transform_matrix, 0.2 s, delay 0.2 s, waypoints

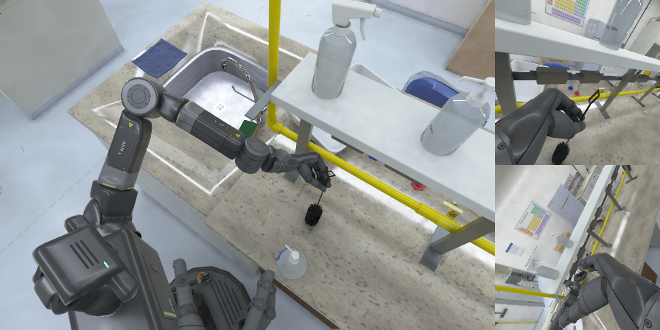R 241 -122 651, 49 86 -14, 80 -51 -32, 96, tips 15 -12 123, 21 106 124, 4 106 125, -13 107 122, -28 104 102. L 567 32 304, 27 -76 -59, -94 -34 0, 0, tips 15 -38 125, 21 -52 126, 4 -53 126, -12 -51 122, -28 -53 109. Camera 256 -204 1063, 18 45 -87, 89 -46 -5
right matrix: 0.352 0.799 0.487 0.241 -0.043 -0.506 0.861 -0.122 0.935 -0.324 -0.144 0.651; gripper: 0.096; thumb: 0.015 -0.012 0.123; index: 0.021 0.106 0.124; middle: 0.004 0.106 0.125; ring: -0.013 0.107 0.122; little: -0.028 0.104 0.102
left matrix: 0.201 -0.941 0.273 0.567 -0.559 -0.339 -0.757 0.032 0.804 0.000 -0.594 0.304; gripper: 0.000; thumb: 0.015 -0.038 0.125; index: 0.021 -0.052 0.126; middle: 0.004 -0.053 0.126; ring: -0.012 -0.051 0.122; little: -0.028 -0.053 0.109

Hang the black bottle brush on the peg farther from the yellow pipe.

right matrix: 0.352 0.799 0.487 0.241 -0.042 -0.506 0.861 -0.122 0.935 -0.323 -0.144 0.651
left matrix: 0.210 -0.938 0.277 0.567 -0.563 -0.347 -0.750 0.032 0.800 0.001 -0.601 0.317; thumb: 0.015 -0.046 0.122; index: 0.021 -0.048 0.124; middle: 0.004 -0.050 0.124; ring: -0.012 -0.047 0.122; little: -0.028 -0.049 0.109
